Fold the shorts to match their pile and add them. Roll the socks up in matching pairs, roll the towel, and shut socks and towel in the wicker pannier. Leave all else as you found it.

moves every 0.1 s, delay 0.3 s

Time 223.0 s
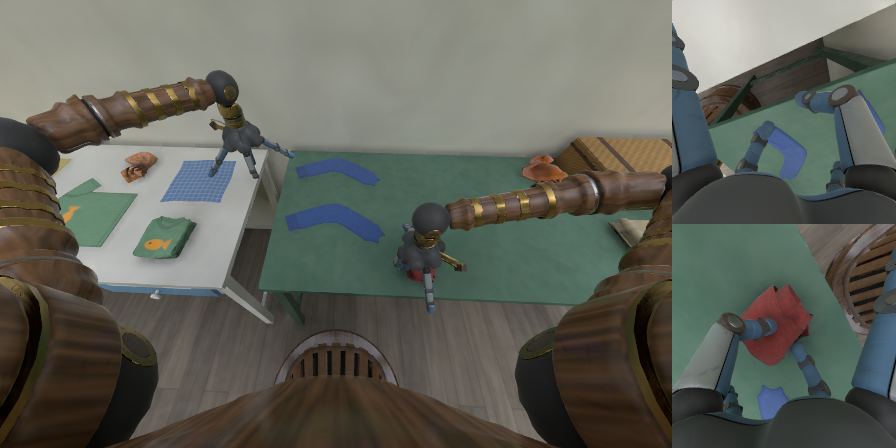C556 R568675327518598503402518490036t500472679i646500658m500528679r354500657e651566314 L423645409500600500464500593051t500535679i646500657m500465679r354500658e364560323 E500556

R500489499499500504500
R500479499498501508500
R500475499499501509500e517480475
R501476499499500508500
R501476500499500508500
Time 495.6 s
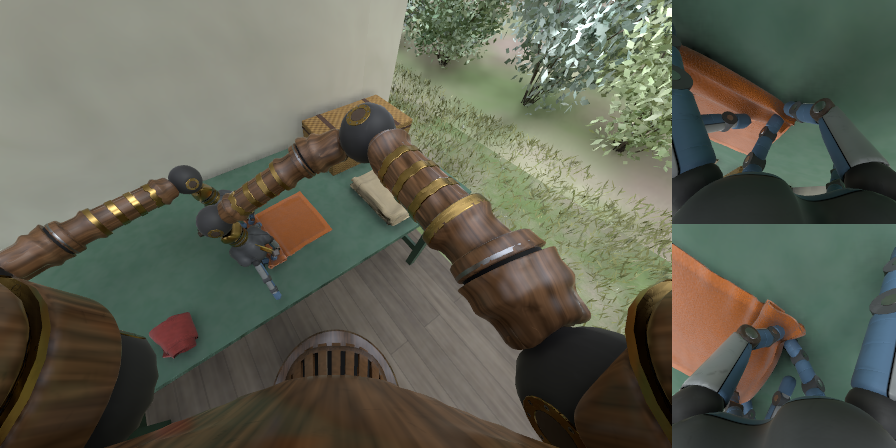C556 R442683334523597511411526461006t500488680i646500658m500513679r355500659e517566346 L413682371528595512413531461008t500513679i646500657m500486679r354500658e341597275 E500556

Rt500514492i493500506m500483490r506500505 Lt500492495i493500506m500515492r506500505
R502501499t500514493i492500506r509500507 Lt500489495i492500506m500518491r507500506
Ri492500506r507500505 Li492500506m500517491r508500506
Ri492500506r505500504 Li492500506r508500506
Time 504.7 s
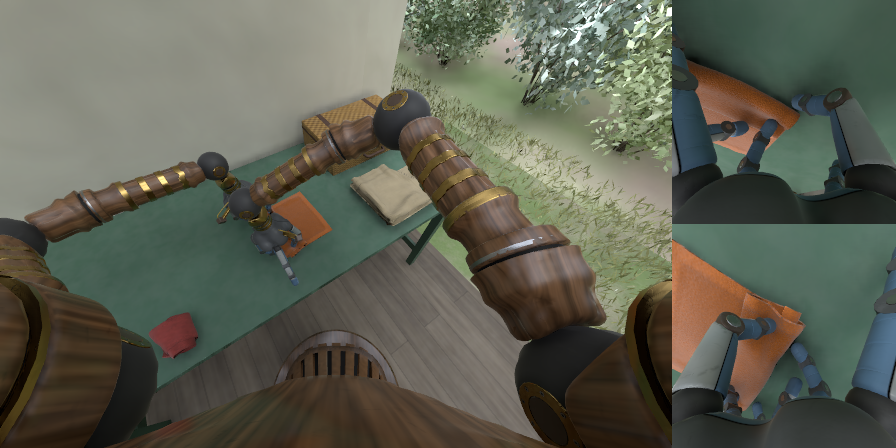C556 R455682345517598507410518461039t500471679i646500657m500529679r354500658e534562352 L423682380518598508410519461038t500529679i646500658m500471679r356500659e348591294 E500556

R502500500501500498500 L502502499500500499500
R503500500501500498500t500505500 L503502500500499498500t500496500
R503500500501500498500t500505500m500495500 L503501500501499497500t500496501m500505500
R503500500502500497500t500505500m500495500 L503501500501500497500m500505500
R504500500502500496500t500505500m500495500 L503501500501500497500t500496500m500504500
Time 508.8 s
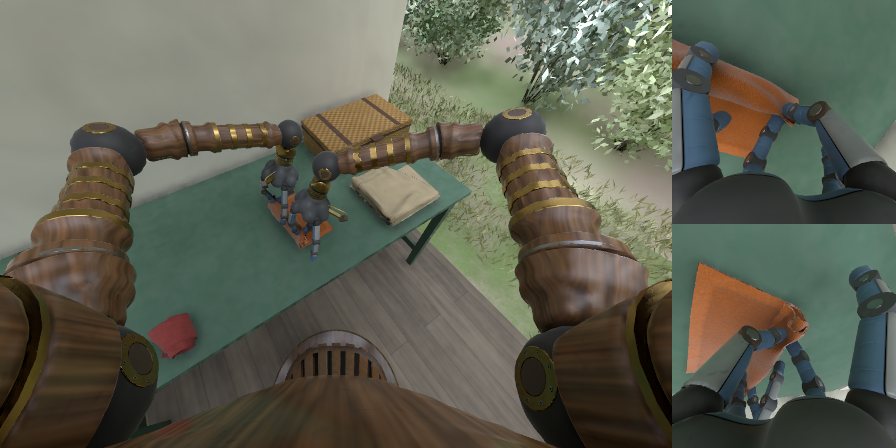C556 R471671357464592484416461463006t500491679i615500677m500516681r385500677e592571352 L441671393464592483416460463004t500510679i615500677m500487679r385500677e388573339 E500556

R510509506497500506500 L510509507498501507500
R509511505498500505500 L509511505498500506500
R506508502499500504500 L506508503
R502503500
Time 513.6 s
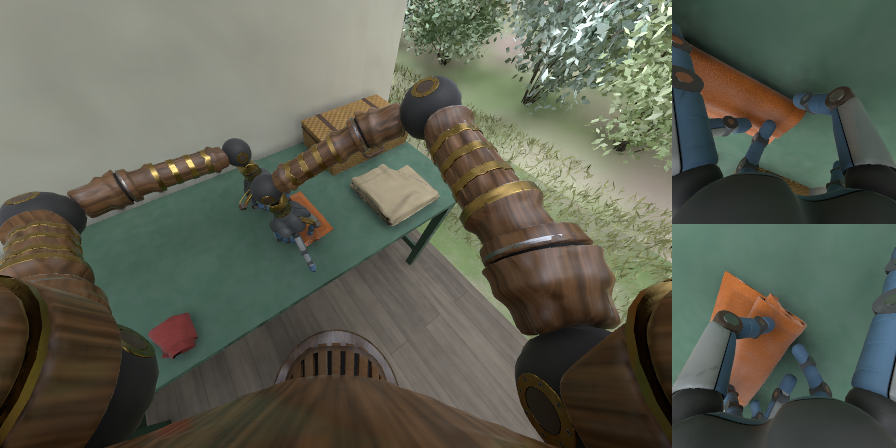C556 R469680356519598508410520461044t500468679i646500658m500532679r355500658e546558355 L440680392519598508410521461044t500532679i643500660m500468679r354500658e358591310 E500556

hold
L501501499m500501500
R502500500500500500500t500505500m500495500 L502501500t500495500i503500497m500505500
R503501500500500499500 L503502500500500500500
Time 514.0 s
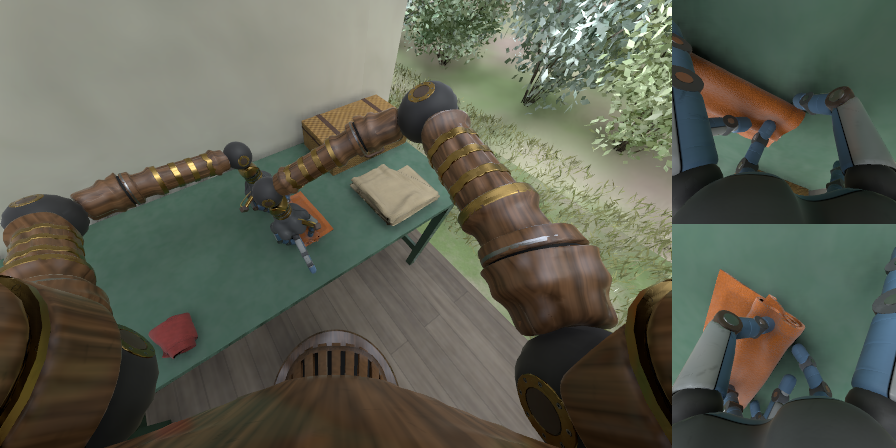C556 R469682356519598508410520461044t500468679i646500658m500532679r355500658e545560355 L439682392519598508410521461044t500532679i643500660m500468679r354500658e358592310 E500556

R504501500501499498500t500505500m500495500 L503502500501500499500t500495500m500505500
R504500500501499497500t500505500m500495500 L503502500501500498500t500495500m500505500
R504500500501500497500t500505500m500495500 L503502500501500497500t500495500m499505500
R503500501502500497500t500505500m500495500 L503502500501500497500t500495500m499505500
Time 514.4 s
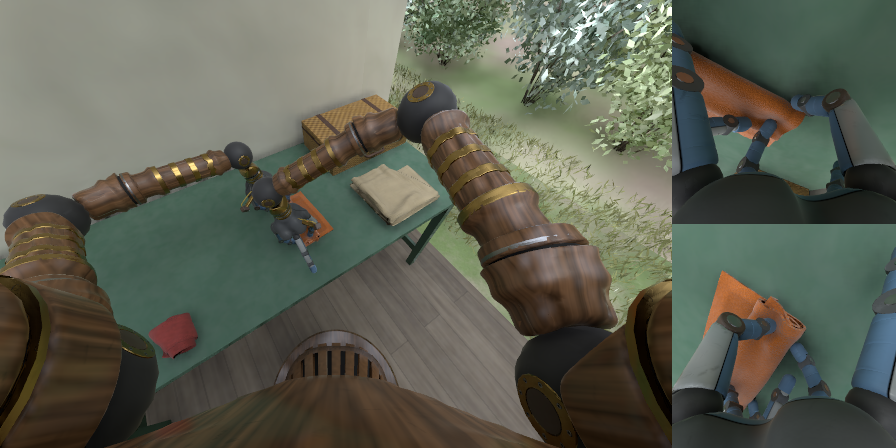C556 R469682356520598508410521461038t500471679i646500658m500529679r355500658e545560355 L440682393520598508411522461038t500528679i643500660m500470679r354500658e358593310 E500556

R503501500502500497500t500505500m500494500 L503502500502500497500t500495500m499505500
R504501500502500496500t500505500m500494500 L503501500502499496500t500496500m499504500
R504500500502500495500t500505500m500494500 L503501500502499495500t500496500m499504500
R503500500502500494500t500505500m500494500 L503502500502500495500t500495500m499504500
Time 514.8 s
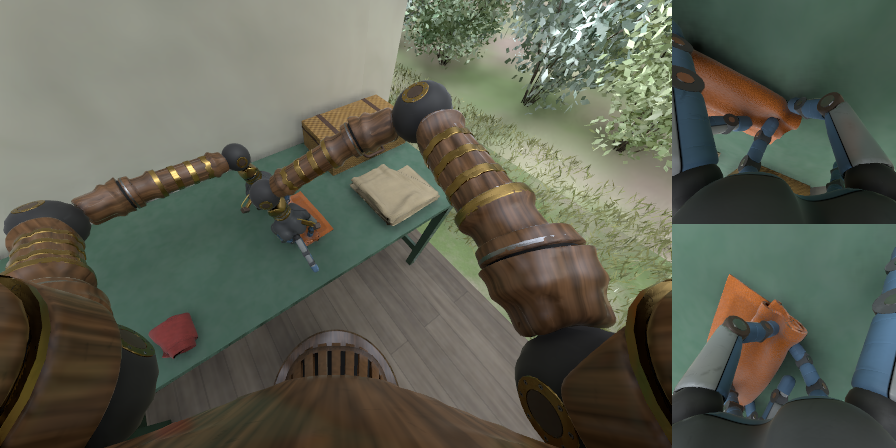C556 R470682357525596511412527461026t500478679i646500658m500523679r355500658e543560354 L441682394525596511412527462025t500521679i643500661m501476678r354500658e358595308 E500556

R503501500503501493500t500505500m500493499e482502496 L503502500503500494500t500495500m499504500
R504501500503501492500m500492499 L503502500503500493500t500495500m500504500
R504502500504500490500t500504498m500494497 L503502500504500491500t500495500m500504500
R504503500505500488500t500509496i496500503m500488494r502500501 L502502500505500488500t500495500m500501500
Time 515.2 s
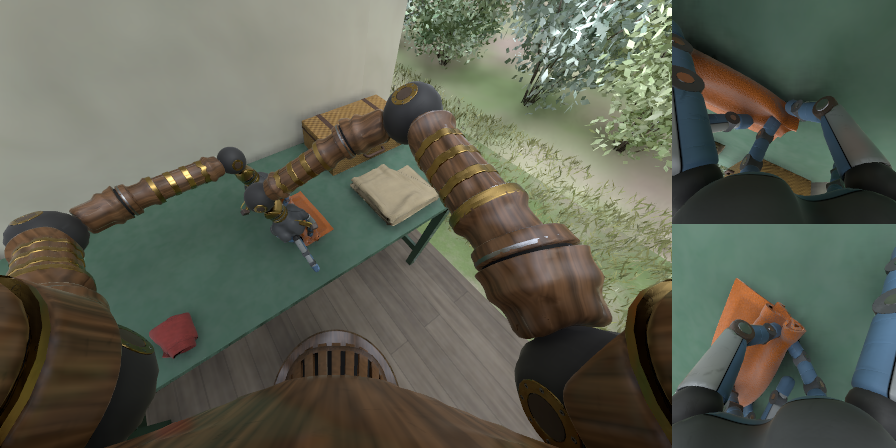C556 R471682357532594514414535462017t500482680i646500658m500518680r355500658e538560353 L442682394532594514414535462016t500516679i643500661m500480678r354500658e356598304 E500556

R503502499504500490500t500513493i493500506m499484491r506500505e472504491 L503502500504500490500t500495500
R503501499502500495500i492500506m499484491r509500508 L502502500502500495500t500497500m500503499
R503500500501500498500i492500506r509500507 Lt500497498i502500498m500510496r501500501
Ri492500506r508500506 L503500500t500494495i499500501m500516492r506500505
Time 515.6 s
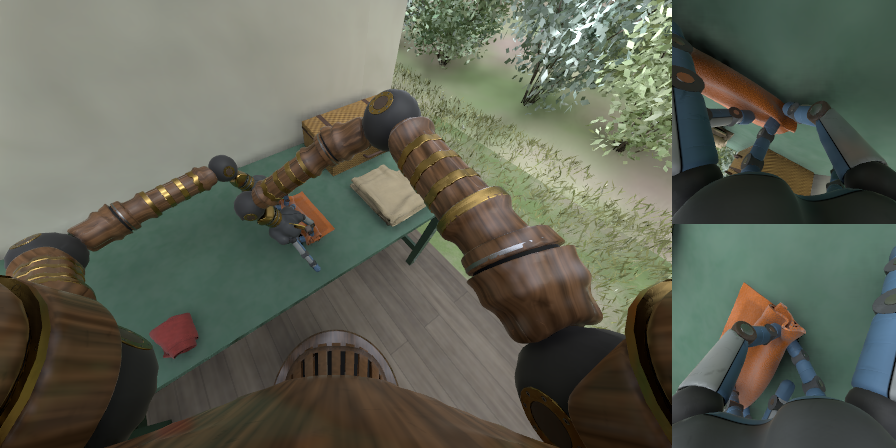C556 R473683358544588519419548465012t500483680i645500658m501515679r355500659e528562351 L443683394543588519419547465011t500511679i643500661m500480680r354500658e354606296 E500556

Ri492500505 Lt500491494i495500504m500520490r507500506
Ri492500505r507500505 Li492500506r508500506
Ri492500505 Li492500506r508500506
Ri492500505 Li492500506r508500506
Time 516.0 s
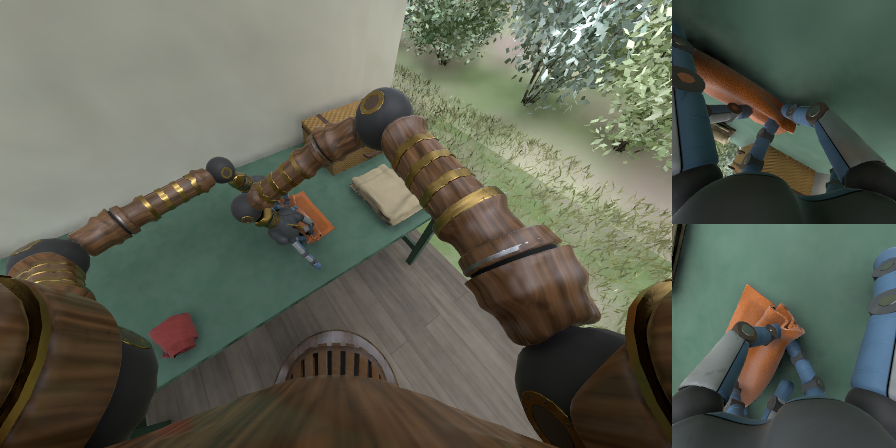C556 R473682358548585521422552466009t500484680i634500667m501512678r364500666e524560349 L444682395547586520422552466008t500508678i641500662m500480680r357500660e354608293 E500556

Ri491500505 Li492500505r508500505
R503497499498500503500i492500504 L501497499499500503500i494500504r508500505e501490510
R504492499495500509500i494500503 L503491500496500509500i498500501r508500505e504477524
R506488501493501514500i495500502r505500503 L506487501494500514500i496500502r508500505e510469536
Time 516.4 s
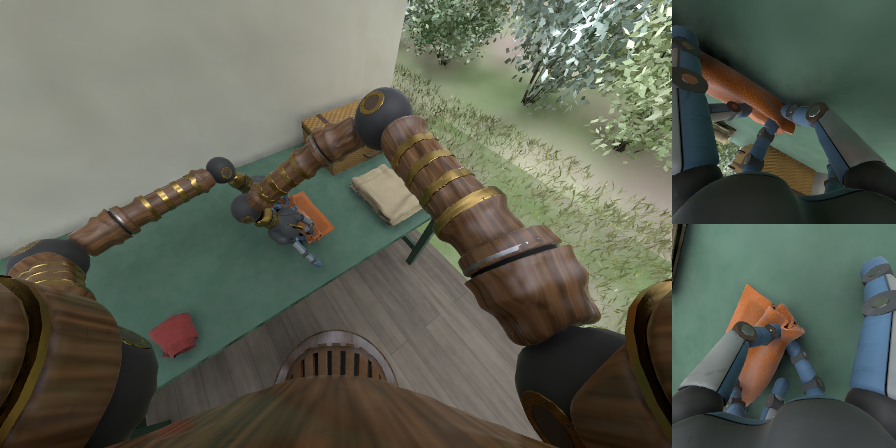C556 R473682358548585522422552466009t500484680i624500673m501512678r366500667e524560349 L444682395548586521422552466007t500508678i632500669m500481680r367500668e354608293 E500556

R508487502493501516500 L508486503494500516500i497500502m499516491r509500505
R508487503493500516500r504500502 L508486503494500516500i496500502r506500503
R508488503493500515500r505500503 L508487503494500516500i497500502
R508489503493501515500r506500503 L509488504494500516500i498500501r503500501
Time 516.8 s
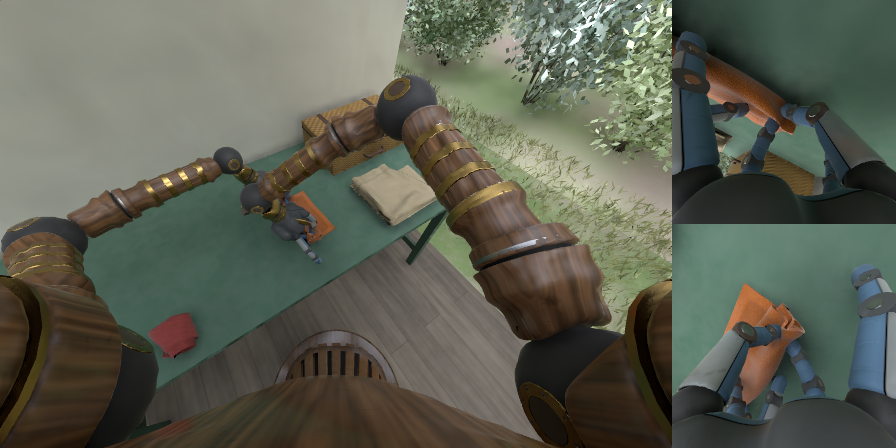C556 R474679358538591517417541463008t500485680i617500676m501513678r369500670e535557352 L445680395538591516417541463006t500508678i627500672m501482679r375500673e356600302 E500556

R509491504493501515500r506500503 L510489505494500515500i498500501
R511492505493500515500e552504500 L511490506494500515500i499500500r503500501
R512491507494500516500r505500502 L512491507494500515500i499500500e541479538
R514491508494500516500 L514491508494500516500i498500500e545479537
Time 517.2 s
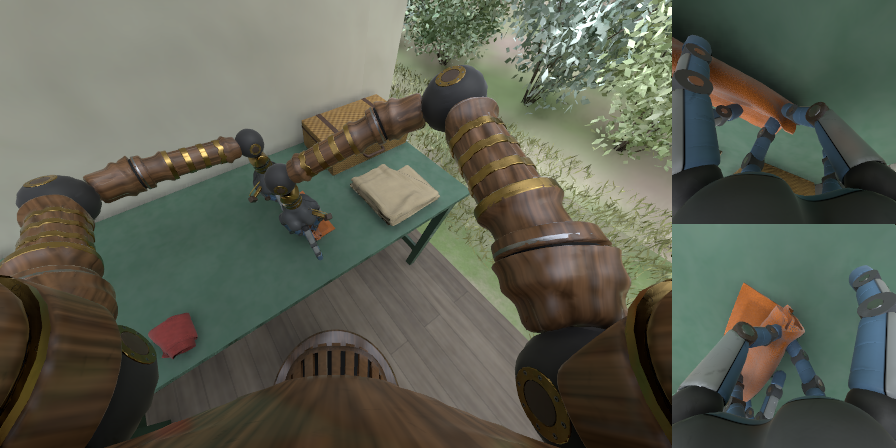C556 R476674359513599505409514461008t500485679i615500677m501513679r376500674e556554355 L448674396513599506409514460006t500509679i623500675m501483679r382500676e364587318 E500556

R516493509493500515500r505500502 L515492510494500516500i497500501
R517496510493500515500 L516495510494500515500i496500502
R516497510494500515500 L516497510494500514500i496500502
R515499510495501514500 L516500509494500514500
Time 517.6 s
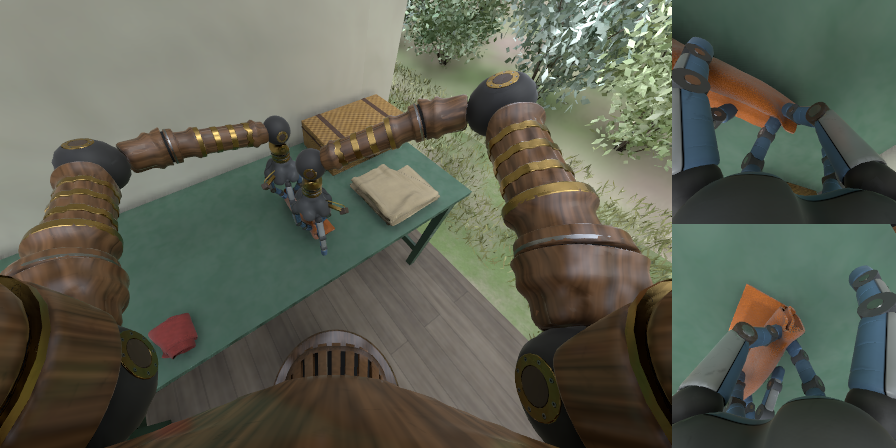C556 R480671362494600497409493460008t500486679i615500677m500513679r381500676e578556355 L451671399493600498409493460006t500509679i621500675m501483678r384500677e379578333 E500556

R516501510495501513500 L515500510495500513500
R515503510495500513500e533530485 L515502510496500513500
R515504509495500512500e530530484 L515503510496500513500
R514505509496500511500e524530485 L514504509496500511500
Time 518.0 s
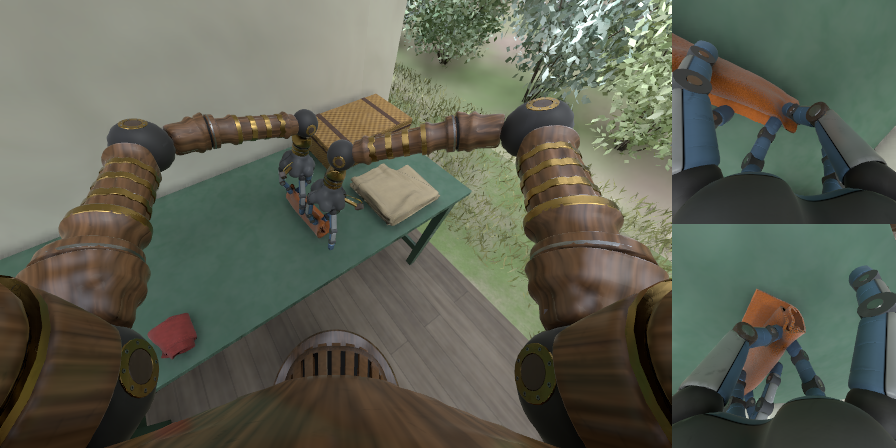C556 R486670367470595487413468463008t500486679i615500677m500513679r384500677e598565350 L457670404471595486413468462006t500510679i616500677m501484678r384500677e400575345 E500556

R513506508496500509500 L512506508497500509500
R511508507497500507500 L511509507498501507500
R509511506498501506500 L510512506498501506500
R506510504498501505500 L506510504499500505500
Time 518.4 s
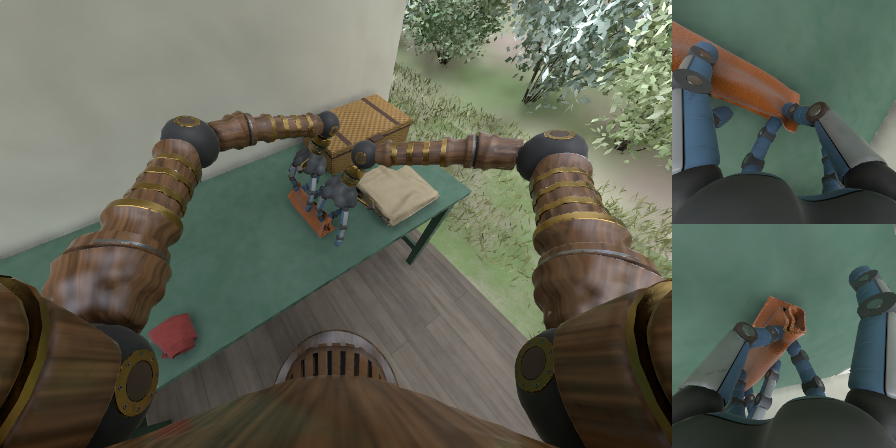C556 R491672372455587480420451465008t500486679i615500677m500514679r384500677e612577343 L462671409455587479420451464006t500510679i616500677m501485678r384500677e421577351 E500556

hold
R500500500
L498499499
hold
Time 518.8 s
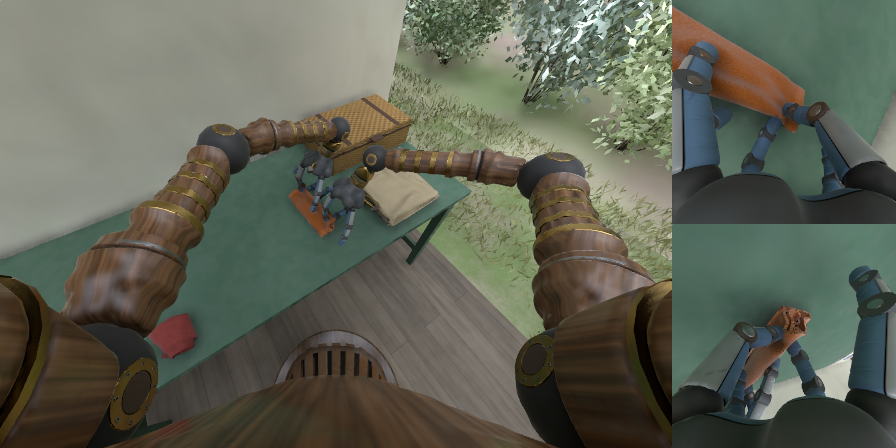C556 R494676374448582477424443468008t500487679i615500677m500514679r384500677e616587339 L466676411448582477425443466006t500510679i616500677m500485678r384500677e437582352 E500556

hold
hold
L499500500
hold
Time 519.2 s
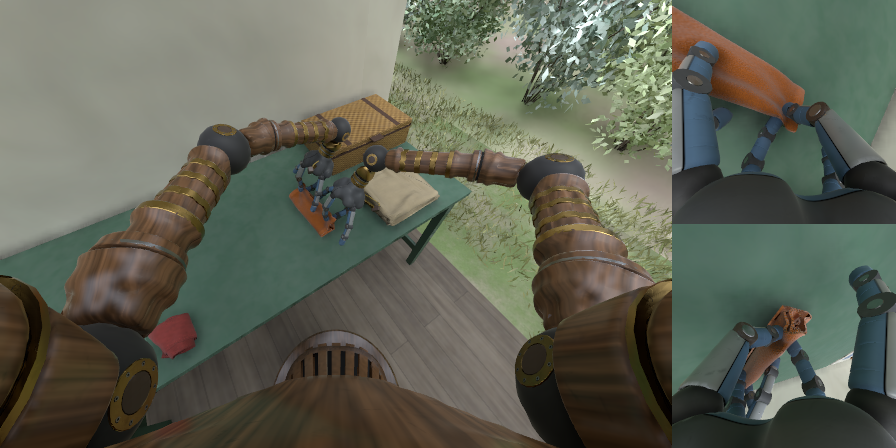C556 R495676374448582477424443468008t500487679i615500677m500514679r384500677e617588339 L466676411448583477425444466006t500510679i616500677m500485678r384500677e438582353 E500556

hold
hold
R499498499502499495500t500508496i503500499m500487493r498500499 L499499500502501495500t500492495i503500499m499511495r497500499
R500497499505499491500t500500498i514500493m500496496r486500493 L500499501504501490500t500501498i514500492m499503498r485500492
R500497499506499489500t500492500i520500489m500507499r483500491e485472514 L501499501505501487500t500511499i520500488m500494500r476500486e472494499
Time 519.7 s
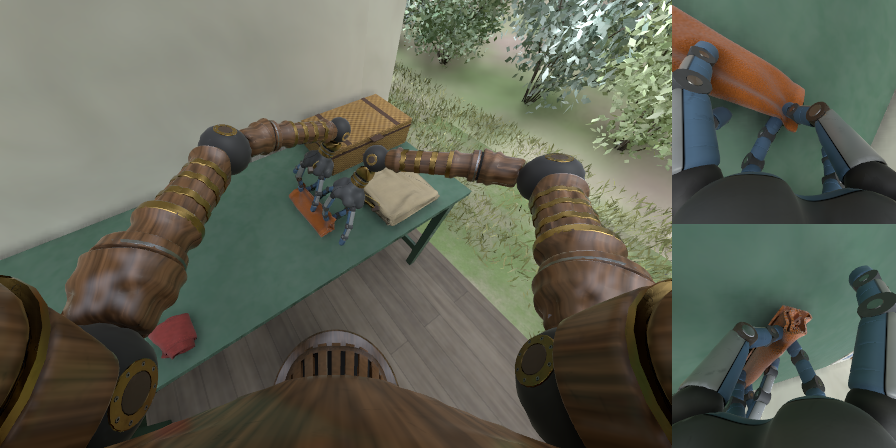C556 R494676374448582477424443468008t500487679i615500677m500514679r384500677e617588339 L466676412448583477425444466006t500510679i616500677m501485678r384500677e438582352 E500556

R502499500505500489500t500490500i522500487m500511499r478500486 L503500500505500487500t500514500i526500483m500491501r478500486
R505499501505500489500t500490500i518500487m500511500r484500489 L504499500505500487500t500513500m500490502r484500488
R505499501504500489500t500494500i512500490m500508501r487500489 L505499501505500487500t500507500i511500491m500494501r491500492
R505498502504500488500t500499500m500503501 L505498501505500487500t500501500
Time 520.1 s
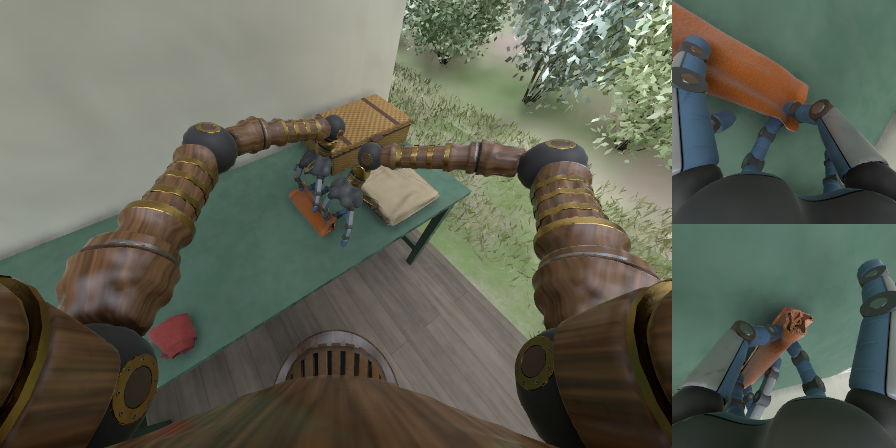C556 R495675375457588481419453464012t500483678i627500671m500515678r373500672e613579342 L467676412458589482418454465011t500514679i627500671m500484678r371500671e428580352 E500556

R505498501505500488500e478476511 L505498501505500487500
R504499501505500489500t500502499i501500500m500496498r497500497 L504498501505500487500
R504498501505500489500t500506498i496500504m500491496r498500498 L504498500505499487500
R505499501504500490500t500500501i501500500m500499500r495500496 L505499500505499489500m500501500
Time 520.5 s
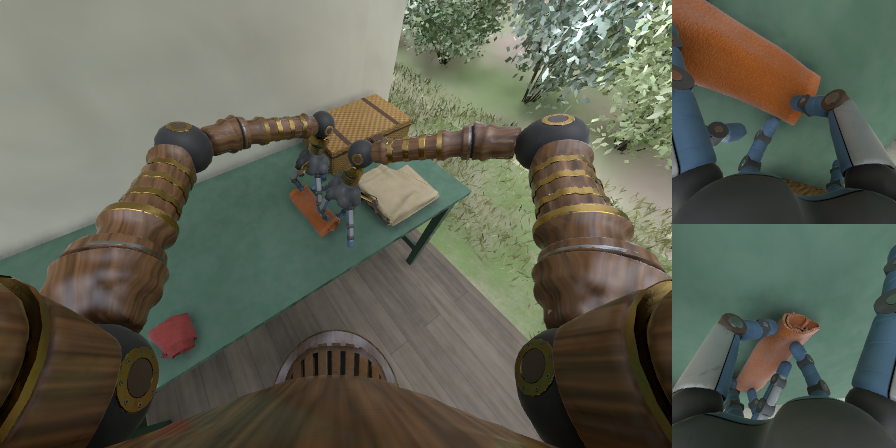C556 R498676376470595487414467462032t500474679i644500659m500526679r357500660e607569347 L469676414473596488412471462032t500526679i645500658m500475679r356500659e415579350 E500556

R506499501503500493500i501500499m500502502 L505499501504500492500e488504495
R507500502501500496500t500497501r495500496 L506499501502501495500
R507500502r496500496 L507499502
R505500501i503500497
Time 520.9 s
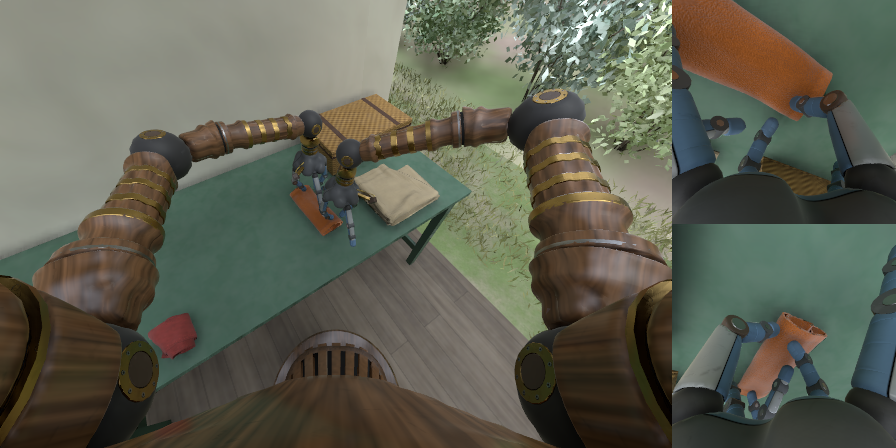C556 R501675377488599495409487460023t500478678i644500659m500520677r360500663e599560350 L472676415493600497409492460031t500525679i646500657m500475679r354500657e404582346 E500556

hold
Rr499500499 L500499499
hold
hold
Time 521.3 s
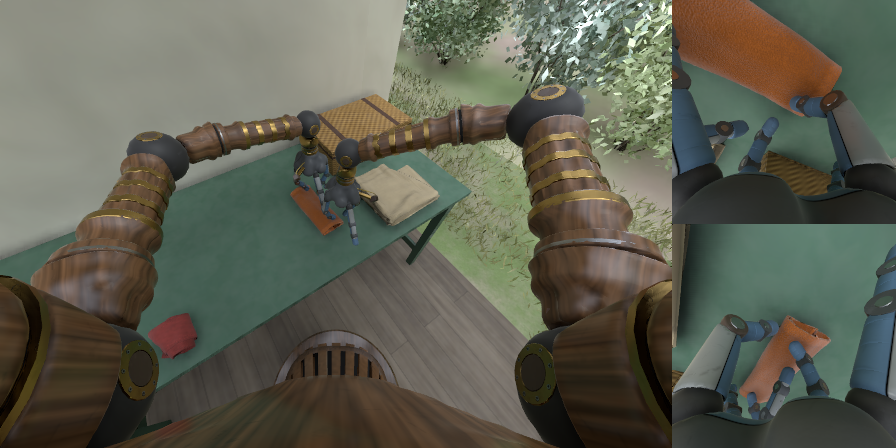C556 R503676378491600496409490460029t500475679i643500660m500524679r355500658e598560350 L475676416497600499408497461030t500525679i646500657m500476679r354500657e403582345 E500556

hold
hold
L501499498
hold
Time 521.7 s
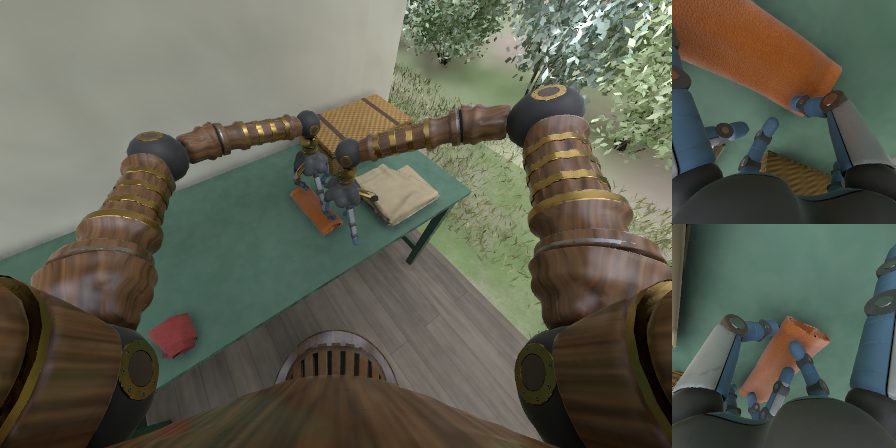C556 R503676378491600496409490460029t500475679i643500660m500524679r354500657e598559350 L475676416497600499408497461030t500525679i646500657m500476679r354500657e404582345 E500556

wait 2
R500485499t500495500m500506500 L500485499t500505500m500494500
R501470499501501499500t500489500m500512500e500482499 L500473499500499500500t500511500m500488500
R507466501501503498500t500484500m500516500e503475497 L499473498t500516500m500484500
R514471503501505497500t500483500m500518500 L499482496500499499500t500517500m500482500
